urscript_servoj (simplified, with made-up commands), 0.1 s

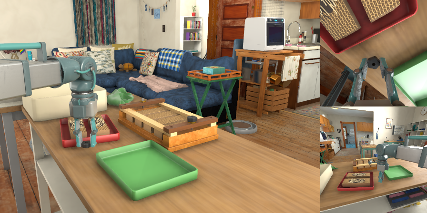R joints -29 89 79 79 0 -89 -24, 590 299 839, 0 0 -100, 80 -60 0, 30. Torso joints 591. Camera 332 -503 1179, 53 80 -27, 83 -55 0
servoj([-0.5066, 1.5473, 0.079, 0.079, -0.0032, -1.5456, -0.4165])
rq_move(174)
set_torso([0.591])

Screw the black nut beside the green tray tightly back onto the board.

servoj([-0.5087, 1.5783, 0.103, 0.103, -0.0006, -1.5792, -0.7413])
rq_move(187)
